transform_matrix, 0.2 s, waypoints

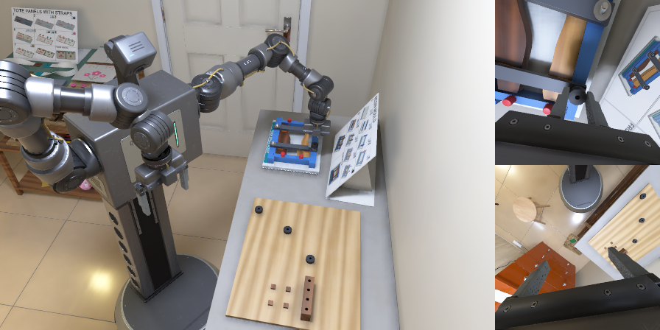R 364 -131 494, 0 0 -100, 0 100 0, 110. L 227 711 84, 0 0 -100, 81 59 0, 31. Base. Camera 1041 -512 1282, -52 52 -67, 71 70 -1
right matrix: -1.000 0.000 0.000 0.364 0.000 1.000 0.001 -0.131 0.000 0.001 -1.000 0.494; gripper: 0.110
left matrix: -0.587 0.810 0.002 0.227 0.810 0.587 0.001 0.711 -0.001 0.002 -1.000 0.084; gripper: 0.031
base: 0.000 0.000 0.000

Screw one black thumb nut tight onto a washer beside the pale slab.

right matrix: -1.000 0.000 0.000 0.364 0.000 1.000 0.001 -0.130 0.000 0.001 -1.000 0.494
left matrix: -0.086 0.996 0.002 0.228 0.996 0.086 -0.001 0.711 -0.001 0.002 -1.000 0.082; gripper: 0.018
